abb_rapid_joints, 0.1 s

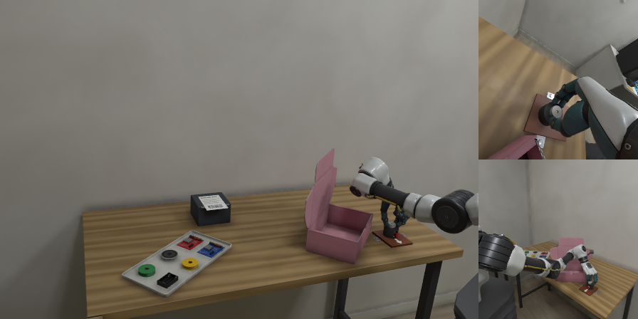R joints 53 9 39 -28 -105 112, 543 -424 855, 1 0 -100, -56 -83 0, 24, tips 13 27 124, 23 65 125, 6 66 124, -10 43 56, -22 42 51. Torso joints 342. Base. Camera -51 903 1510, 68 -66 -32, -69 -72 4
MoveAbsJ [52.6,9.2,39.3,-28.3,-105.3,112.2], vmax, fine, tool0;
g_MoveTo 24.0;
Set_thumb [13.0,26.6,123.8];
Set_index [23.5,65.4,125.1];
Set_middle [5.9,65.9,124.4];
Set_ring [-10.1,42.7,56.0];
Set_little [-21.8,41.6,50.8];
Set_torso [342.3];
Set_base [0.0,0.0,0.0];

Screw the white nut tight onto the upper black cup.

MoveAbsJ [44.4,9.2,54.0,-30.3,-102.0,95.9], vmax, fine, tool0;
g_MoveTo 26.3;
Set_thumb [13.7,25.4,123.9];
Set_index [23.4,66.2,125.1];
Set_middle [5.8,66.6,124.4];
Set_ring [-10.2,43.0,55.9];
Set_little [-21.5,41.6,50.8];
Set_base [-0.1,0.0,0.0];
